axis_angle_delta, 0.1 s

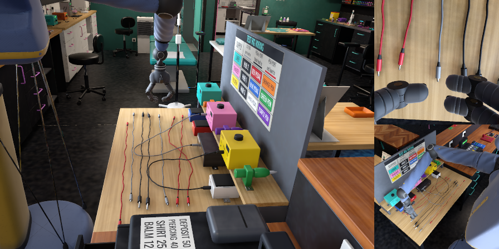R 702 46 901, 0 0 -100, -97 23 0, 20, tips 0 -22 158, 15 21 160, -15 21 160. Base. Camera 304 -1469 1501, 32 85 -43, 94 -33 5

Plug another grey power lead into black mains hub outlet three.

position: -0.2 0.4 -1.2; rotation: 0.24 -0.36 0.90 1.1; gripper: 2.1; thumb: 0.0 0.0 0.0; index: 0.0 0.0 0.0; middle: 0.0 0.1 0.0
base: 0.0 0.0 0.0
